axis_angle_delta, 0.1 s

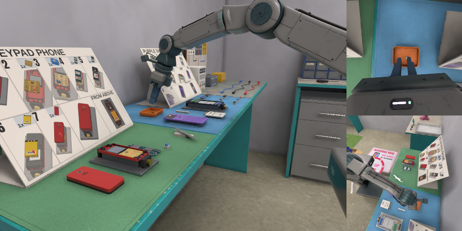R 774 -231 61, 34 3 -94, 12 -99 1, 15. Camera 345 602 255, 37 -89 -27, -93 -38 -1

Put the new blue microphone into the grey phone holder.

position: -2.6 4.1 1.0; rotation: -0.18 0.17 0.97 9.4
